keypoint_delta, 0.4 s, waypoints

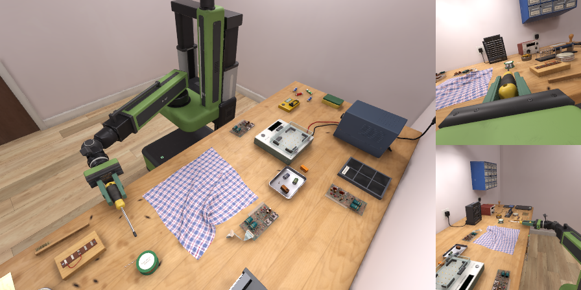R -312 606 364, 61 6 -79, -79 0 -61, 33. Camera 646, 2 70 71, 100 -3 0

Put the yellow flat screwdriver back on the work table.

R500510500492499495508499507
